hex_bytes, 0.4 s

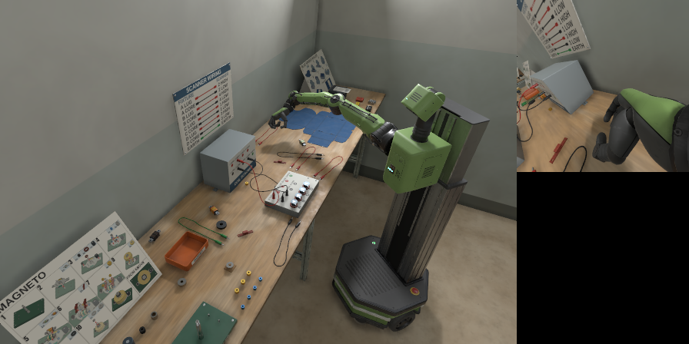R 101 954 1653, 0 63 -78, -99 11 9, 13, tips 17 28 107, 17 67 108, 6 44 74, -10 41 66. Base. Camera 1059, -1 61 79, 100 1 0

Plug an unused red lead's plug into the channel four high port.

7C28AB7F87957608AEDE3800800800800800800800800800800800800800800800
